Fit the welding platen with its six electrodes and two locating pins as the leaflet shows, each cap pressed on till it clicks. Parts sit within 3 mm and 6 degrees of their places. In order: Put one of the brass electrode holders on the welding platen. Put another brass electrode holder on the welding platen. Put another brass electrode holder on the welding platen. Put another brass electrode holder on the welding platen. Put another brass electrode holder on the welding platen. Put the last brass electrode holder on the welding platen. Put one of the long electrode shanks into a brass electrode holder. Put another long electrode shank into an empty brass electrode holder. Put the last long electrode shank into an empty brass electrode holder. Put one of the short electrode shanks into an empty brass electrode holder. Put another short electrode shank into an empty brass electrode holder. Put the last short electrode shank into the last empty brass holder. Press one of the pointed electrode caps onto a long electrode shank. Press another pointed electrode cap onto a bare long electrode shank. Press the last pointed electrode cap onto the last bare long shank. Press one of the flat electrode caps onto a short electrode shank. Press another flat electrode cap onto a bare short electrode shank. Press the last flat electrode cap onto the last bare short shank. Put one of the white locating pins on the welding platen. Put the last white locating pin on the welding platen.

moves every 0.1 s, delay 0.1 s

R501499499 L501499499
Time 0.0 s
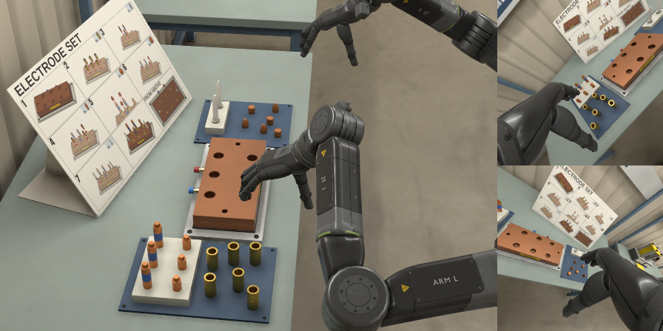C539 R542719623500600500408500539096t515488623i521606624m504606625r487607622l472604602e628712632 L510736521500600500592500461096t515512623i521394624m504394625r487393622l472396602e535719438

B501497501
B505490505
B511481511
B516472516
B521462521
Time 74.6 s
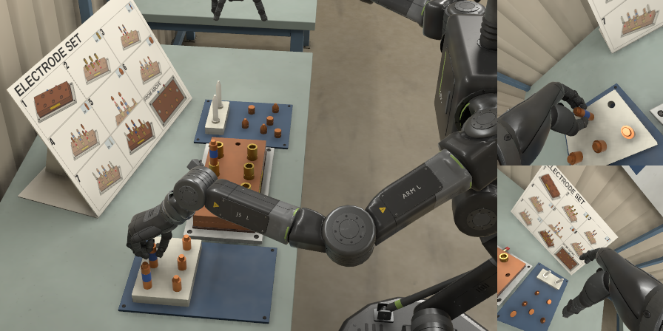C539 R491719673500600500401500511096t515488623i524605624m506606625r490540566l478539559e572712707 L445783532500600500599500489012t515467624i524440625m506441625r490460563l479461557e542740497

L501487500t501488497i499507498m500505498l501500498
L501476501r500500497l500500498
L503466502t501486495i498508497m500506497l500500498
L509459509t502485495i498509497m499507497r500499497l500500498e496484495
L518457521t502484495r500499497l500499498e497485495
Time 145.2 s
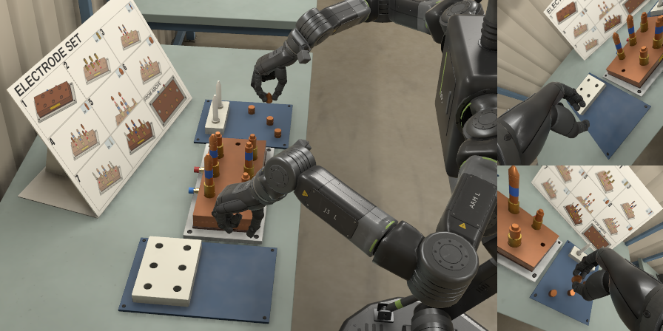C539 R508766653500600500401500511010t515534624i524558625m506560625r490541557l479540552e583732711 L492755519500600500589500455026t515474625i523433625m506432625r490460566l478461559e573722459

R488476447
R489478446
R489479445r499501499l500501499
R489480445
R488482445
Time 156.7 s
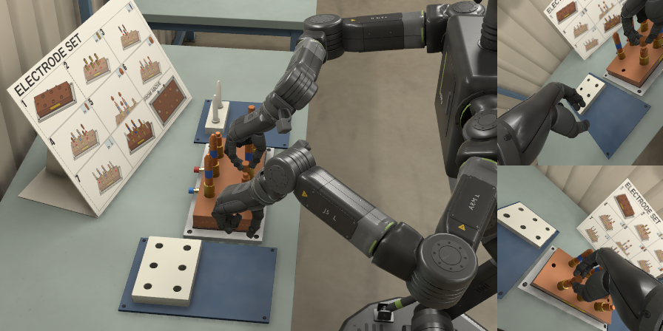C539 R494763580500600500401500511010t515534623i523558625m506560625r490543556l478542551e542724654 L492755519500600500590500456026t515474625i523433625m506432625r490460566l478461559e573722459

hold
hold
R501500501
R501501501500501500500
R500503500
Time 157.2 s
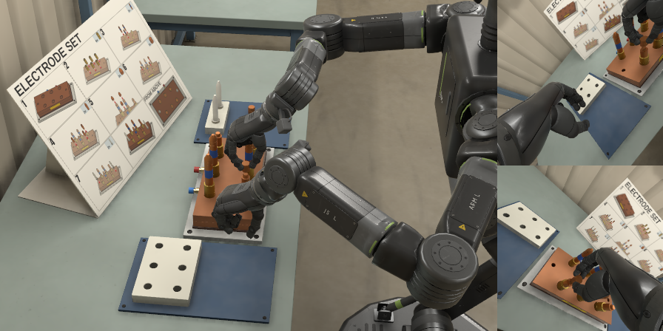C539 R494763580500600500401500510010t515534623i523558625m506560625r490543556l478542551e542724654 L492755519500600500590500456026t515474625i523433625m506432625r490460566l478461559e573722459

R500504500
R501505500
R501505501
R501504501
R501504501
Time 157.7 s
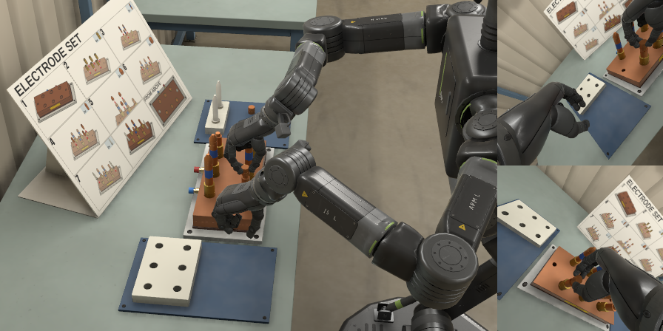C539 R494766580500600500401500511010t515534623i523558625m506560625r490543556l478542551e542725653 L492755519500600500590500456026t515474625i523433625m506432625r490460566l478461559e573722459

R501504501
hold
R501500501
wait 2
R501500501t502520493m500490495
R501502501t502521492i498489496m499489495
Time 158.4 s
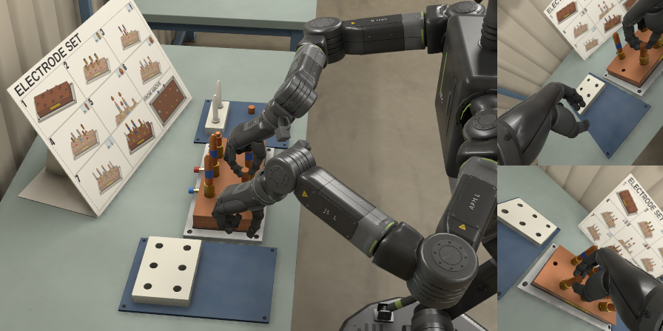C539 R494768580500600500401500511010t515534623i523558625m506560625r490543556l478542551e542726653 L492755519500600500590500456026t515474625i523433625m506432625r490460566l478461559e573722459

R501504501
R501506501
R501508501
R501509501
R501510501
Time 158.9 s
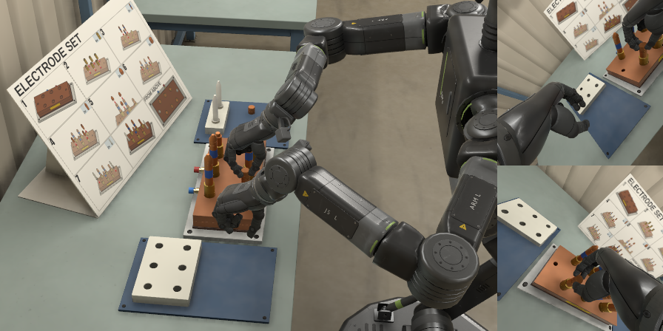C539 R494768580499600500401499511009t514534623i523557625m505559624r490543556l478542551e542726653 L492755519500600500590500456026t515474625i523433625m506432625r490460566l478461559e573722459

hold
hold
R502504502t501514496i499493498m500493498
R502500502t500503499i500498499m500498499
R501498501t500499500i500501500m500501500
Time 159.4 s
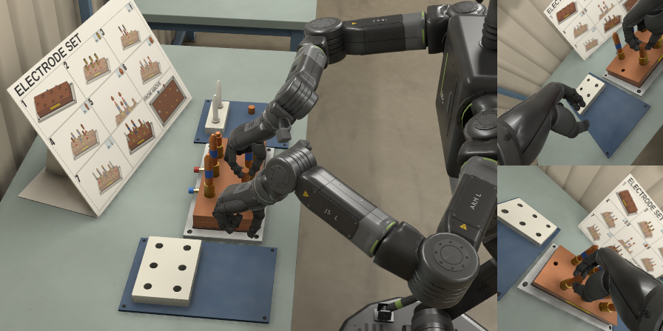C539 R494768580500600500401500511010t514533624i523557625m505559624r490543556l478542551e542726653 L492755519500600500590500456026t515474625i523433625m506432625r490460566l478461559e573722459

R501496501t500499500i500501500
R502490501t500499500i500502500m500502500
R502482502t500498500i500502500m500502500
R502472507t500495500i500508500m500506500r500499502l500499501e499489504
R504467514t501496500m501505500r501497503l501497503e500487510
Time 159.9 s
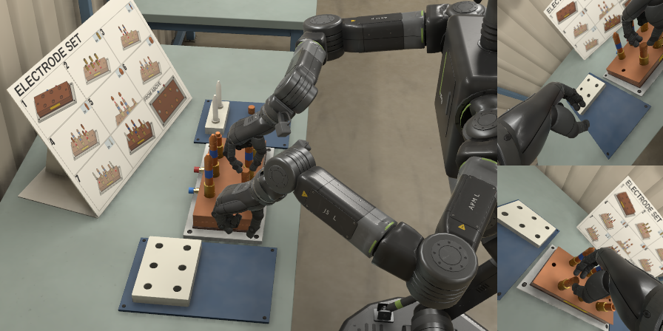C539 R494762581500600500401500511018t514529624i523561625m505563624r490542556l478541551e542723654 L492755519500600500590500456026t515474625i523433625m506432625r490460566l478461559e573722459

R507467529m501504500r500498506l501498505e503487524
R509472544m501501501r500499504e508489539
R511484554e513496547
R512494557m500500501r500500502l500501503e518501549
R513503557t500500501r500500502
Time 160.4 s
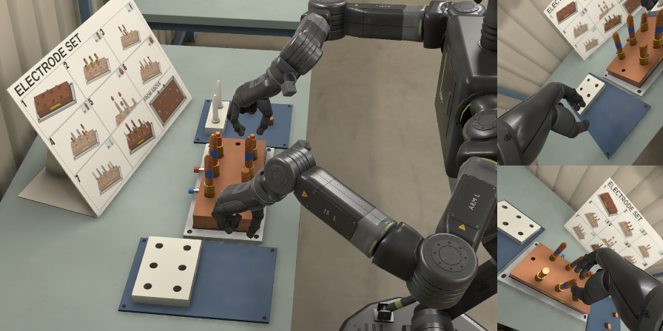C539 R498751602500600500401500511025t515527624i523567625m506567625r490540562l478539556e547720674 L492755519500600500590500456026t515474625i523433625m506432625r490460566l478461559e573722459

R512507557r500500502
R512512556r500500502l500500501
R512515555r500500502
R511518554r500500502l500499501
R511520554
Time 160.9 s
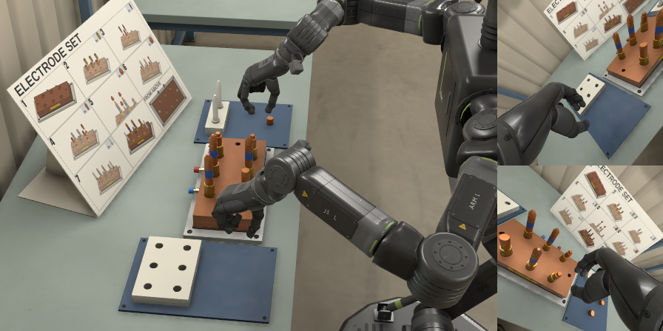C539 R503758630500600500401500511025t515527625i523567625m506567626r490540565l478540559e563723698 L492755519500600500590500456026t515474625i523433625m506432625r490460566l478461559e573722459

R511523554
R511525553l501500501
R511528551
R511529548
R510532544
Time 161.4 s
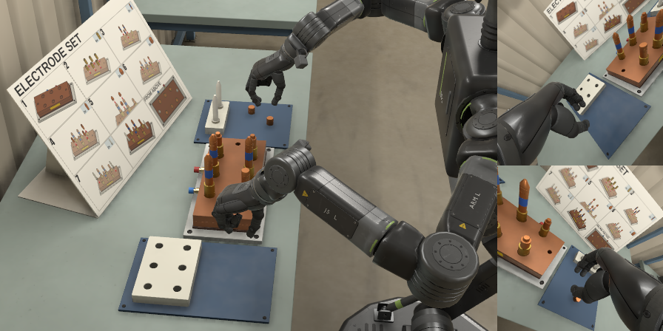C539 R508771656500600500401500511025t515527625i523567625m506567626r490540566l479539560e585725714 L492755519500600500590500456026t515474625i523433625m506432625r490460566l478461559e573722459

R509534540
R507533532
R505528524
R502520511
R501513501
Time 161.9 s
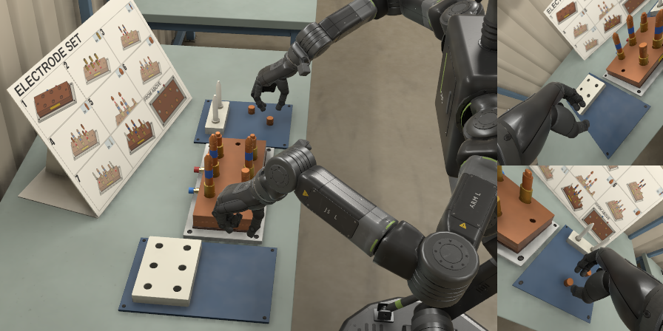C539 R511786671500600500401500511025t515527625i523567625m506567626r490540566l479539560e596727718 L492755519500600500590500456026t515474625i523433625m506432625r490460566l478461559e573722459

R500506497
hold
hold
hold
R501504499
R501509499
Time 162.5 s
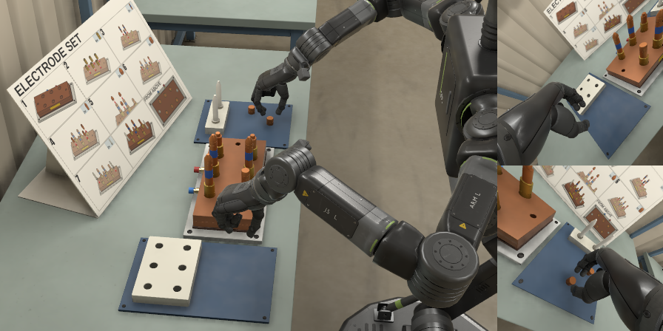C539 R511789670500600500401500511025t515527625i523567625m506567626r490540566l479539560e596728718 L492755519500600500590500456026t515474625i523433625m506432625r490460566l478461559e573722459

R501512499
R500511500t500504500i500497500m500497500
R500509500t500506500i500495500m500495500
R500506500t500506500m500494500
Rt500506500i500495500m500494500
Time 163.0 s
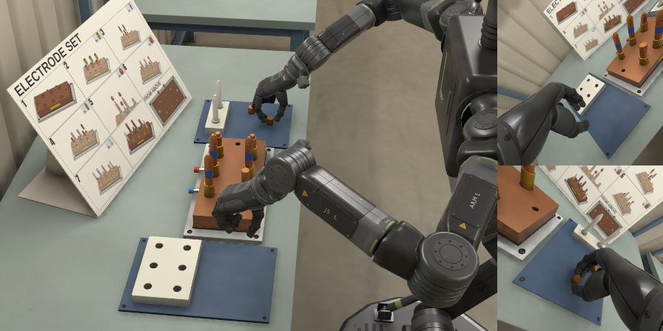C539 R511794670500600500401500511016t515532625i523563625m506562626r490540566l479539560e595730717 L492755519500600500590500456026t515474625i523433625m506432625r490460566l478461559e573722459

R501500500t500505500i500495500m500494500
Rt500500499i500495500m500500499
R501500500t501506498i500498499m500497498
Rt502514495i499496498m500494497r500500498l500500498
Rt502518494i499495497m500492497r500500497
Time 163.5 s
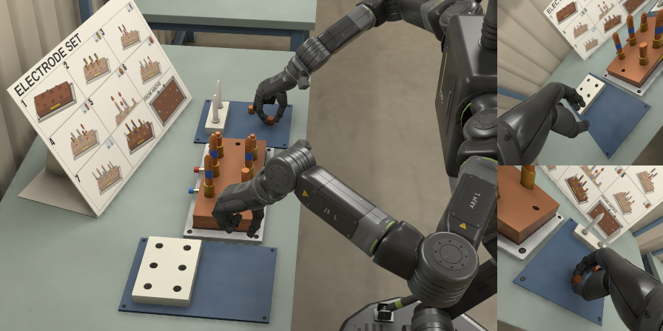C539 R511794670500600500401500511012t515533624i524560625m506560625r490540566l479539559e595730717 L492755519500600500590500456026t515474625i523433625m506432625r490460566l478461559e573722459

R500498500t502516495i499494498l501500497
R500492500t501514496i499493498r500500497
R499484498r500500497l501501497
R495475493
R491469486r500500497l500500498
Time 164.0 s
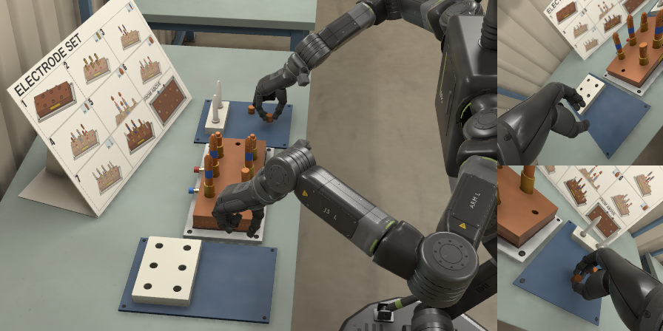C539 R510789669500600500401500511011t515534624i524560625m506560625r490540561l479540555e595729717 L492755519500600500590500456026t515474625i523433625m506432625r490460566l478461559e573722459

R484464476l500500498
R479464469r500501497l500500498
R476466463
R475468461r500501498l500501498
R473470460
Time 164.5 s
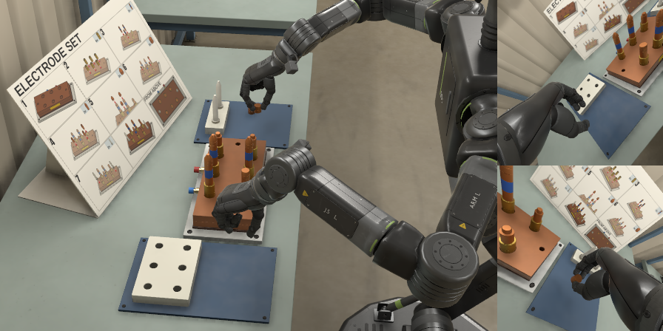C539 R500772653500600500401500511011t515534624i524560625m506560625r490541558l479540552e578728709 L492755519500600500590500456026t515474625i523433625m506432625r490460566l478461559e573722459

R473472459
R473475459r500501499l500501499
R472478458
R472483458
R474488459r499502499
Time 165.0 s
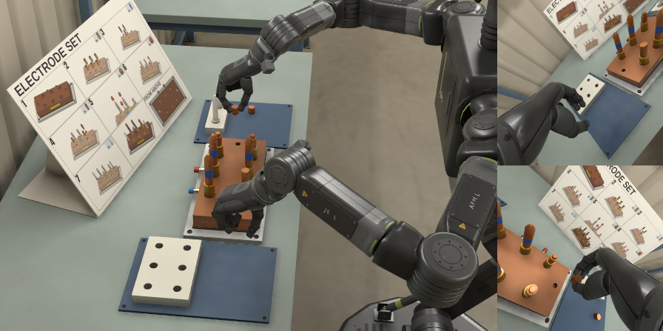C539 R485761631501600500401501511011t515534624i524560625m506560625r490542556l478542551e558724691 L492755519500600500590500456026t515474625i523433625m506432625r490460566l478461559e573722459

R477496464
R481504471t501516495i498492497m500492497
R490508485t501518494i498491497m500491496
R499508498t502520493i498490497m499490496
R503505505t501517494i498492497m499491496
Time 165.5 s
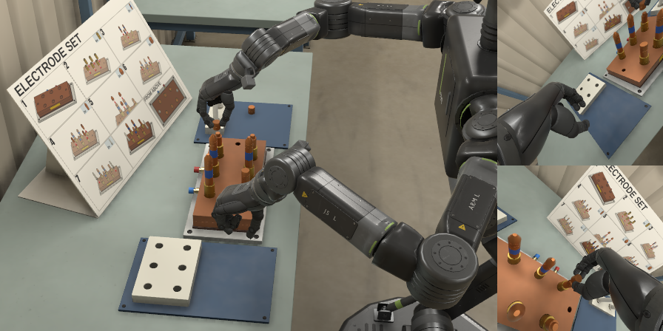C539 R477762619501600500401500511010t515535624i524560625m506560625r490543556l478542551e550724679 L492755519500600500590500456026t515474625i523433625m506432625r490460566l478461559e573722459

Rt501513496i499493498m499493497
Rm500493497
hold
hold
R501501500
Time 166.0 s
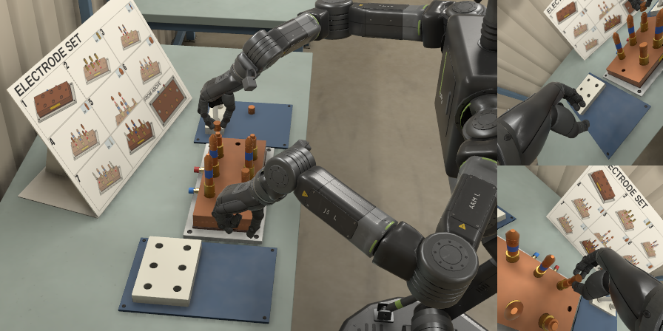C539 R477763620500600500401500511010t515534624i524560625m506560625r490543556l478542551e551725680 L492755519500600500590500456026t515474625i523433625m506432625r490460566l478461559e573722459

R502503501
R502505501
R501504502
R501504501
R501504501
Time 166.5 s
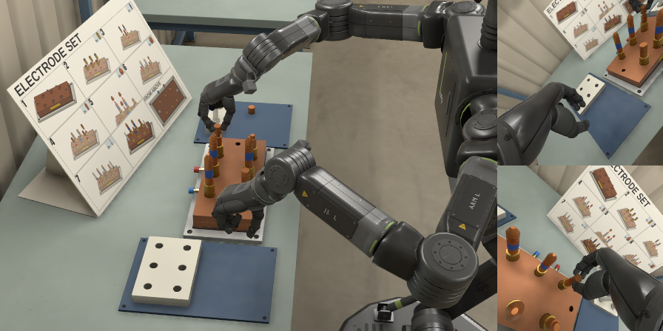C539 R478765620500600500401500511010t515534624i524560625m506560625r490543556l478542551e551726680 L492755519500600500590500456026t515474625i523433625m506432625r490460566l478461559e573722459

R501505501
R501504501
R501503501
hold
hold
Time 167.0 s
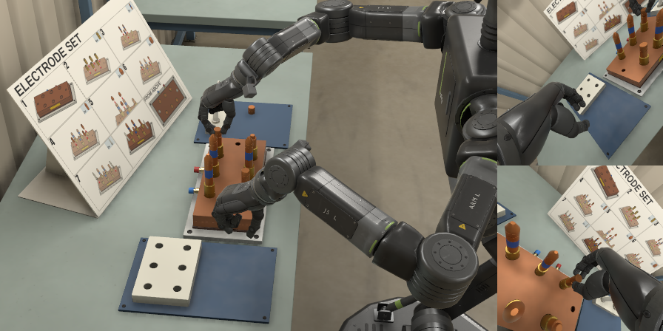C539 R478768620500600500401500511010t515534624i524560625m506560625r490543556l478542551e551727680 L492755519500600500590500456026t515474625i523433625m506432625r490460566l478461559e573722459

R501501501t501516495i498492497m500492497
R501503501t501516494i498491496
R501505500t501517494m500492496
R501506501t502520493i498490497m500491496
R502508501t502523492i498490497m500490496
R502509501t503524490i498489496
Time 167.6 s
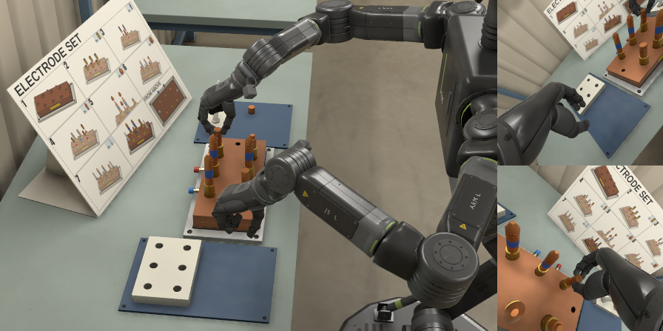C539 R477768620499600500401499511010t515534624i524559625m506559625r490543556l478542551e551727680 L492755519500600500590500456026t515474625i523433625m506432625r490460566l478461559e573722459

R502510501
R501511501
Rt502523491i497489496m499489495
hold
hold
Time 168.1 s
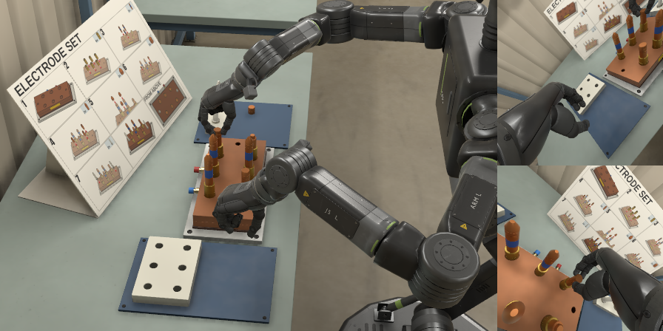C539 R477768620499600500401499511010t514534624i523559625m506559625r490543556l478542551e551727680 L492755519500600500590500456026t515474625i523433625m506432625r490460566l478461559e573722459

R502504501t503522492i498490496m500491496
R502500501t501510497i499496498m500496498
R501498501t500499500i501500500m500499500
R501496501i500501500m500501500
R502490501t500498500i500501500m500502500
R503483503t500499500i499502500m500502500
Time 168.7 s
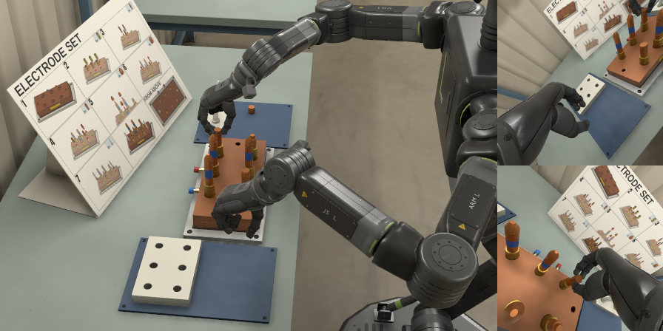C539 R477768620500600500401500511014t514532624i524561625m506561625r490543556l478542551e551726680 L492755519500600500590500456026t515474625i523433625m506432625r490460566l478461559e573722459

R506479514t500497500i500503500m500504500
R510483528t500495500i500505500m500505500r500498504l500498504
R515491544l500499503
R518500553m500503500r500498507l501498506
R520509556r500500504l501500503
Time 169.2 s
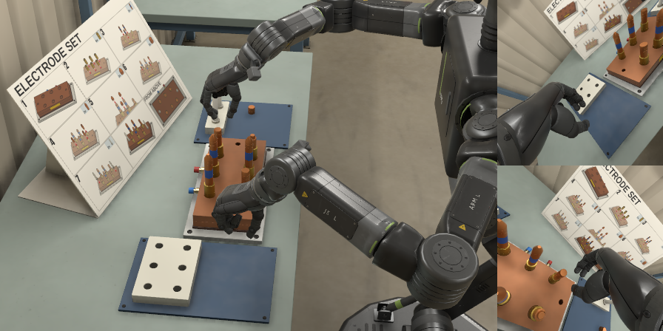C539 R482761633500600500401500511024t514527624i524566625m506566625r490541559l478540554e559723693 L492755519500600500590500456026t515474625i523433625m506432625r490460566l478461559e573722459

R520513554t501499500r500500504l500500503
R519517554i500501500l500500502
R518519553r500500502
R518522551r500500502
R518525551l501500501
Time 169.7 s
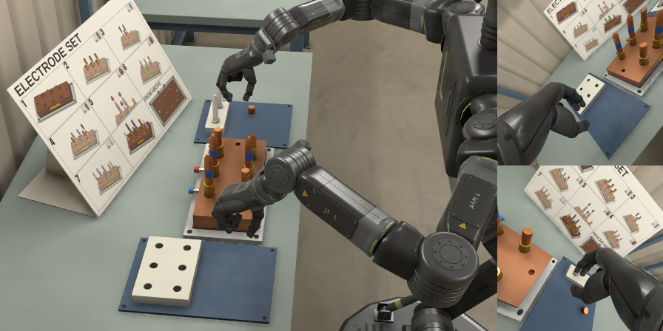C539 R491769660500600500401500511026t515526624i524567625m506567625r490541564l478540558e578725710 L492755519500600500590500456026t515474625i523433625m506432625r490460566l478461559e573722459

R517527547r500499501
R516529543r500499501
R513528536l500499501
R510525528
R506520514
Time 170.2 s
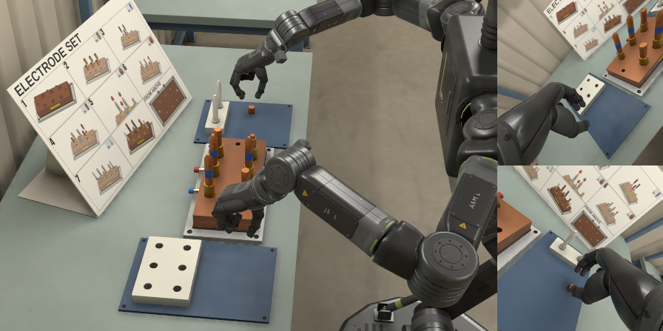C539 R498783682500600500401500511026t515526624i524567625m506567625r490540566l479539559e592727717 L492755519500600500590500456026t515474625i523433625m506432625r490460566l478461559e573722459

R502513502
R499506497
hold
hold
hold
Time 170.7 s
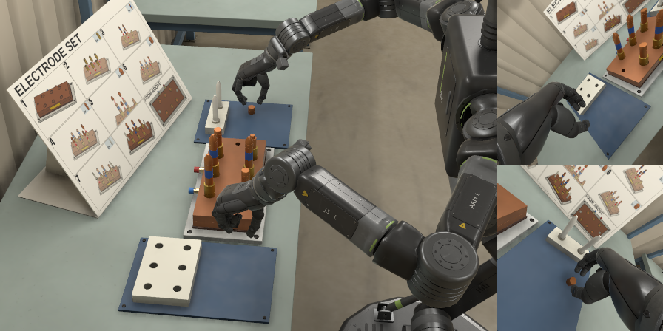C539 R498789684500600500401500511026t515526624i524567625m506567625r490540566l478539560e593728717 L492755519500600500590500456026t515474625i523433625m506432625r490460566l478461559e573722459

R501504499
R501509499
R501512499
R500510500t500502500i500499500m500498500
R501508500t500504500i500497500m500496500
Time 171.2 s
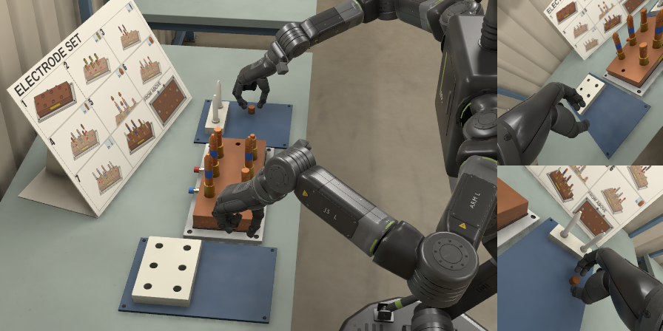C539 R498793683500600500401500511026t515526624i524567625m506567625r490540566l478539560e592730716 L492755519500600500590500456026t515474625i523433625m506432625r490460566l478461559e573722459

R501506500t500504500m500496500
Rt500504500i500497500m500495500
Rt500504500i500497500m500495500
Rm500495500
Rt500499500i500497501m501500500
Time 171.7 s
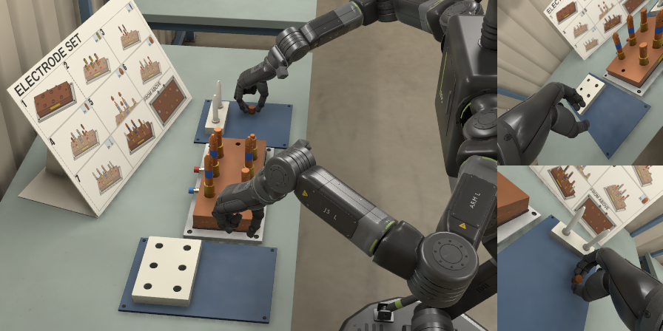C539 R499795683500600500401500511015t515531624i524562625m506561626r490540566l478539560e592731716 L492755519500600500590500456026t515474625i523433625m506432625r490460566l478461559e573722459

Ri500497501m500501500
Ri500496501
Ri500494500
Ri500493500
Rt500501500i500497499m500499500
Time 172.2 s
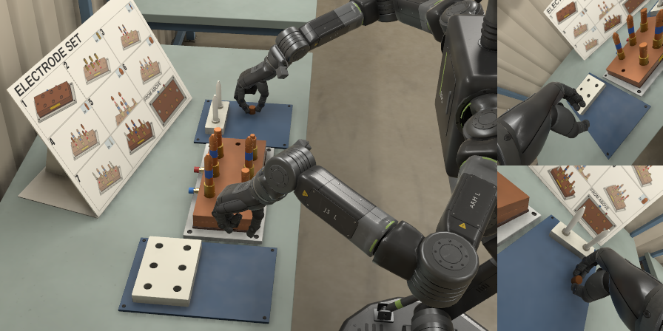C539 R499795683500600500401500511015t515529624i524557626m506562626r490540566l478539560e592730716 L492755519500600500590500456026t515474625i523433625m506432625r490460566l478461559e573722459

Rt500508498i499496498m500496498r500500499l501500499
Rt501512497i499496498m500495498r500500497l501500497
R501495500t501511497
R501489500t502511497i499494498m500496499r500500497l501500497
R500480498t502512497i498493497m500495498r500500497l501501497
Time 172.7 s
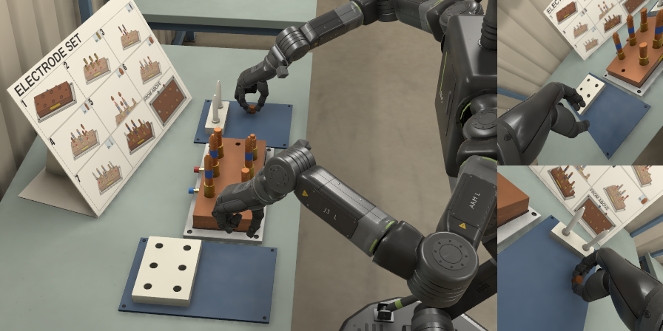C539 R499793683500600500401500511011t515532624i524557626m506560625r490540563l479539557e592730716 L492755519500600500590500456026t515474625i523433625m506432625r490460566l478461559e573722459

R500472493t502512496i498492497m499494497
R500466482t502513496i498492497m499493497r500500497l500500498
R501464470r500501497l500500498
R501466461l500500498
R500468457
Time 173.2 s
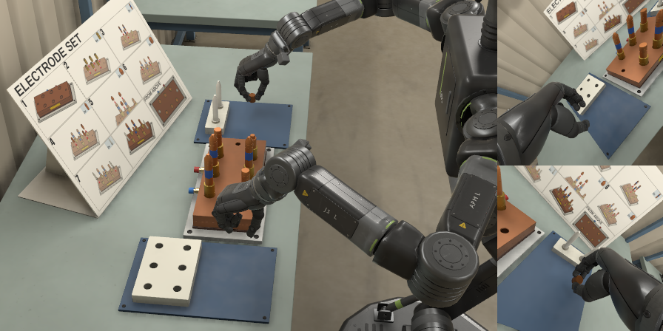C539 R499777673500600500401500511010t515533624i524556625m506560625r490541559l479540553e588727715 L492755519500600500590500456026t515474625i523433625m506432625r490460566l478461559e573722459

R500472455t502515495i498492497m500493497r500501498l500501498
R500474453t502517494m500491496
R501477453t501518494m500489495r500501498
R500477451t499511497i500499500m500491496l500501499
R500480451t497508498i500501501m500490496r500501499
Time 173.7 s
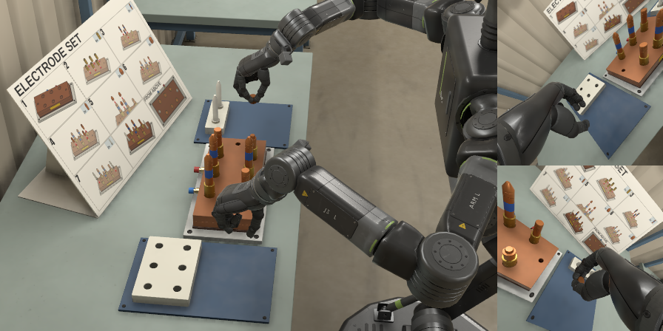C539 R499765649500600500401500511003t518537623i523550623m506561625r490542557l478541551e574726707 L492755519500600500590500456026t515474625i523433625m506432625r490460566l478461559e573722459

R501483450t497508497i499498499r499501499l500501500
R501487450t496507498i499498499m500491496
R501490452t496509497i499497499m500490496
R501497455t497510497r500501500
R501504461m499490496
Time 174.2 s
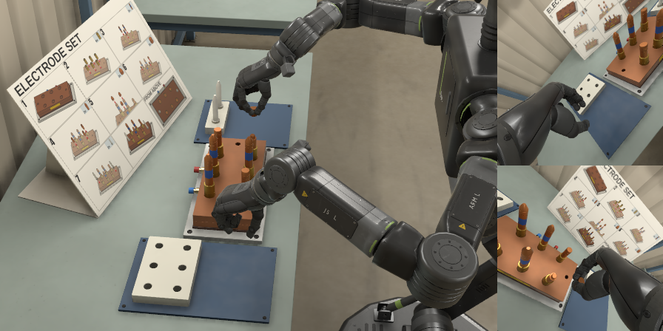C539 R499759623500600500401500511004t517536624i522549623m507560625r490543556l478542551e558725691 L492755519500600500590500456026t515474625i523433625m506432625r490460566l478461559e573722459

R501509475
R501509491
R501507502
R501503504499499501500
R502500502
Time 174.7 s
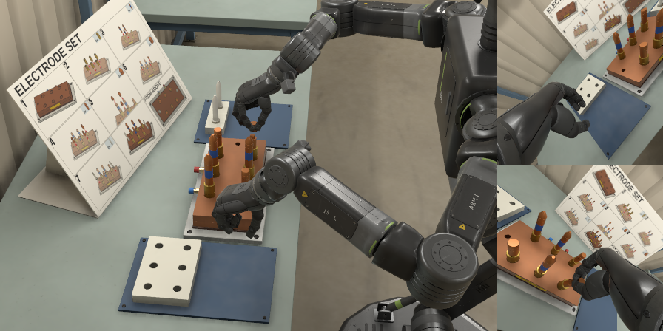C539 R498763618500600500401500511003t517536624i522548623m506560625r490543556l478542551e555727687 L492755519500600500590500456026t515474625i523433625m506432625r490460566l478461559e573722459

hold
hold
R500500498502500501500t496510496i500498499
R500500495503500503500
R500501494504500504500
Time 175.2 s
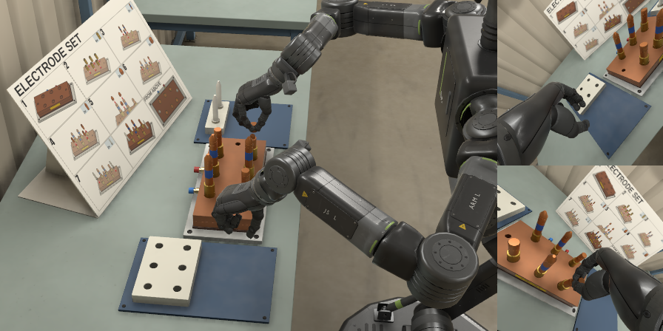C539 R498764616498600502401498510003t516536623i522548623m506560625r490543556l478542551e555727686 L492755519500600500590500456026t515474625i523433625m506432625r490460566l478461559e573722459

R500502496503500504500
R501502499502500502500
hold
R501499501
hold
hold
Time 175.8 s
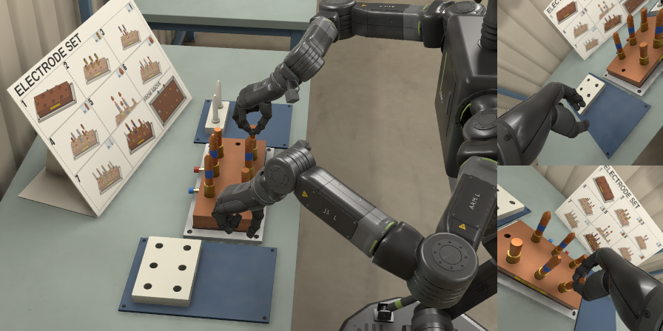C539 R498765615495600505401494510003t516536623i522548623m506560625r490543556l478542551e554727684 L492755519500600500590500456026t515474625i523433625m506432625r490460566l478461559e573722459

R501500501
R501501501t497510497m500489495
R501502501
R501503501
R501503501
R501503501
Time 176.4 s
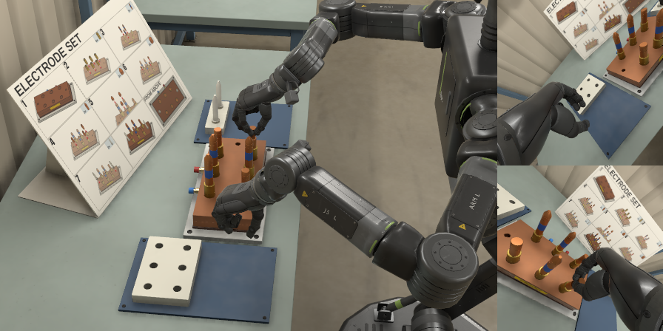C539 R498766615495600505401494510003t515535624i522547623m507560625r490543556l478542551e554728684 L492755519500600500590500456026t515474625i523433625m506432625r490460566l478461559e573722459

R501503501t499512496
R501503501
R501502501
Rt500513496i500499500m499488495
hold
